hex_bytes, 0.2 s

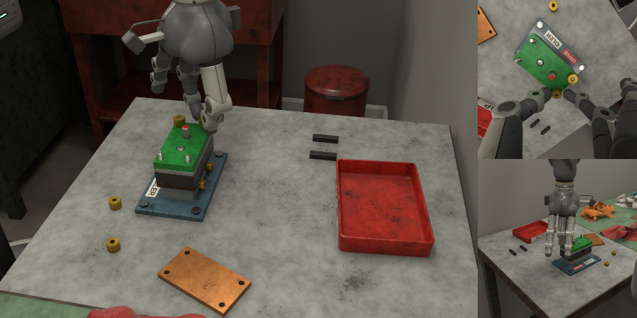R -64 406 653, 0 100 0, -47 0 88, 19, tips 0 -22 176, 30 111 167, 0 21 178, -30 112 167. Base. Camera 512, -2 60 80, 100 3 0

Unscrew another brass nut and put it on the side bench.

7FA8067F87FD7FFC38E988008008008008008008007EF7FE800800800800800800
